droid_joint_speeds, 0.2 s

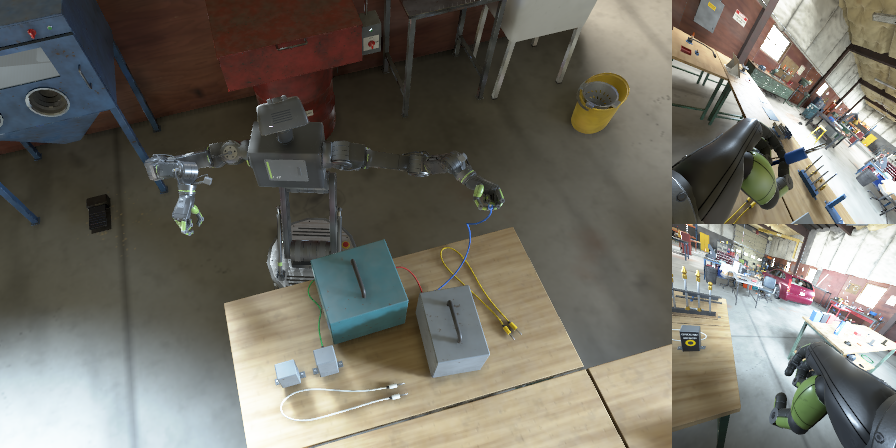R joints 52 78 -11 137 71 -90 72, 402 -300 367, 34 24 -91, 91 -34 25, 16, tips 17 25 106, 17 68 107, 6 44 74, -10 40 66, -21 39 59. L joints -15 74 72 90 45 -63 89, 366 752 505, 97 10 -24, 9 -99 -6, 0, tips 16 -36 106, 19 -54 108, 6 -45 62, -10 -43 55, -22 -42 51. Torso joints 475. Base. Camera 1325 390 2040, -50 -9 -86, -7 100 -6

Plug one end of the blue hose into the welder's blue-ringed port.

[-0.01, 0.01, 0.00, 0.00, 0.00, 0.01, 0.00, 0.84, 0.000, 0.000, 0.000, 0.000, 0.000, 0.000, 0.000, 0.000, 0.000, 0.000, 0.000, 0.000, 0.000, 0.000, 0.000, 0.16, 0.09, 0.13, -0.49, 0.02, 0.03, -0.16, 0.99, 0.000, -0.016, -0.011, 0.001, 0.011, -0.012, 0.000, 0.000, 0.000, 0.000, 0.000, 0.000, 0.000, 0.000, 0.000, 0.000, 0.000, 0.000, 0.00]
